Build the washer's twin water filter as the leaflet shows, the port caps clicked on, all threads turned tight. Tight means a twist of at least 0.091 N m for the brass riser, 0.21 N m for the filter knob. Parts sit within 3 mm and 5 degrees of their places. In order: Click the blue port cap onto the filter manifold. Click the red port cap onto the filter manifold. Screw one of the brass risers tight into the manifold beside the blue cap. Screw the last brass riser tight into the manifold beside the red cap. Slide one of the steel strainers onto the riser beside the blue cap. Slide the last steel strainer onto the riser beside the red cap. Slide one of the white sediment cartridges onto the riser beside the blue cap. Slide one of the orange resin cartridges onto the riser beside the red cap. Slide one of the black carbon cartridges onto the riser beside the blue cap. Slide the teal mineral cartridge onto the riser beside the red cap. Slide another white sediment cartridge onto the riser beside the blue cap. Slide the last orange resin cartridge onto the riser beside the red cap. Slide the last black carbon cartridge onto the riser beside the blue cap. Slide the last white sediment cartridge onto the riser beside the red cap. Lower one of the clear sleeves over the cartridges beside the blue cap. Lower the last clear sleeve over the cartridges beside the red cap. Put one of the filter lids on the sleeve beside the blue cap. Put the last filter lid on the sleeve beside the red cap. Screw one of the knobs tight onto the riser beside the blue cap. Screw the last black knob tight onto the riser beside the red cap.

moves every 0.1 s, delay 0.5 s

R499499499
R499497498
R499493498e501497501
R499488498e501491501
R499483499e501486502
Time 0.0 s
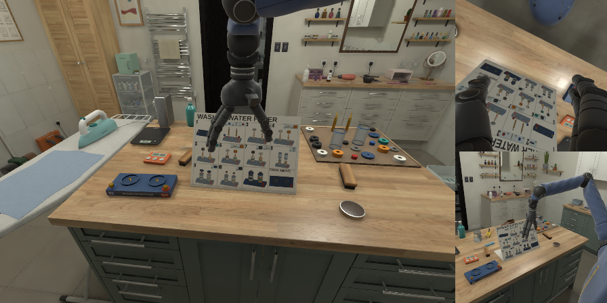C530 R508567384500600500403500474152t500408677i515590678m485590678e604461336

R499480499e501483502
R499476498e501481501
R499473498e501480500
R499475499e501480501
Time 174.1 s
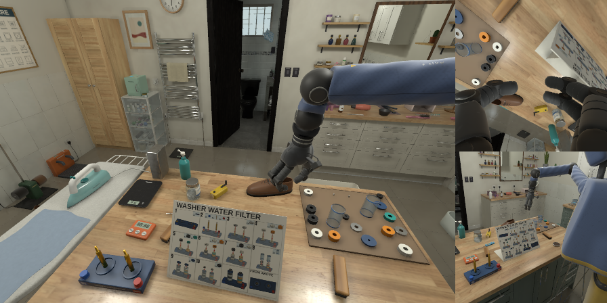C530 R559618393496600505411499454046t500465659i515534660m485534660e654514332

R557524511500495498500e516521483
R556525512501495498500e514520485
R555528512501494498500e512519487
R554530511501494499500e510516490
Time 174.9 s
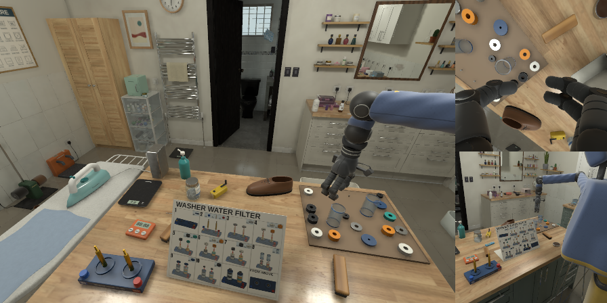C530 R611639404499600499421499439047t500465659i515534660m485534660e670532316

R534547508501496499500
R525548506502497499500
R514540503
R505528502e496516509
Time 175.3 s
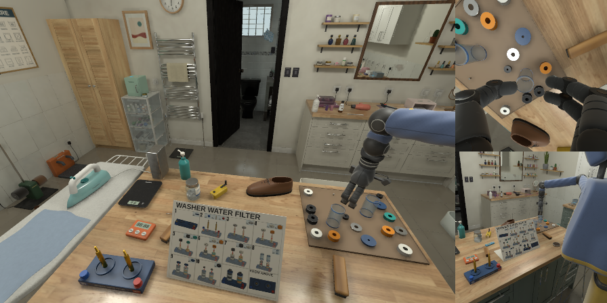C530 R633656409499600499426499433047t500465659i515534660m485534660e672538314

R500514501e498515505
Re499511503
R499500499
hold
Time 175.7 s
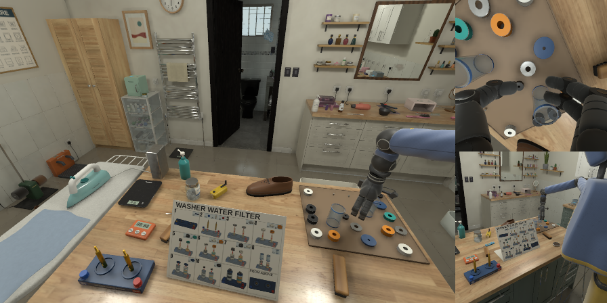C530 R647677412499600499430498429047t500465659i515534660m485534660e670544318

hold
hold
hold
hold
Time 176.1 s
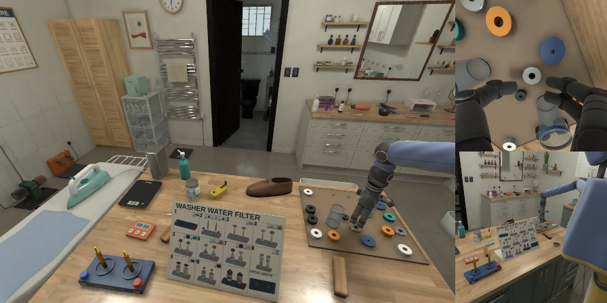C530 R648685413500600500430500429047t500465659i515534660m485534660e671550318

hold
hold
R498497498
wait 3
R499508498e498513504
R499518497e497519505
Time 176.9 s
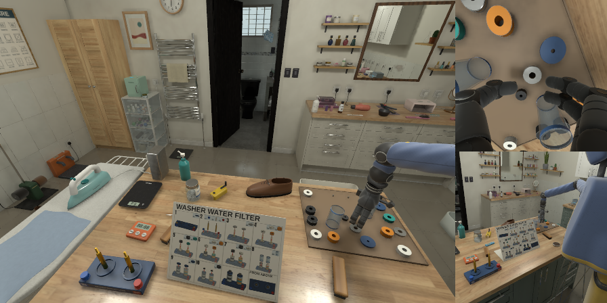C530 R648685413500600500430500429047t500465659i515534660m485534660e671550318

R500524497e495517507
R499525499e495515509
R498522497e495514508
R499513498
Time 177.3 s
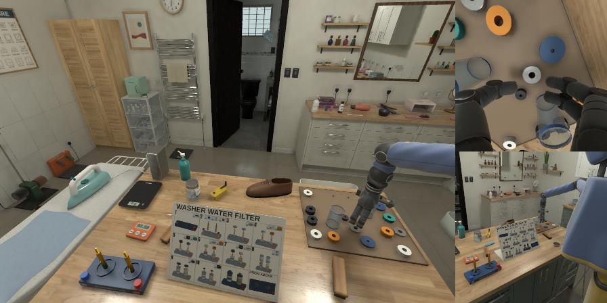C530 R648686413500600500430500429047t500465659i515534660m485534660e671551318

R500504499
R499502498
hold
R499498499
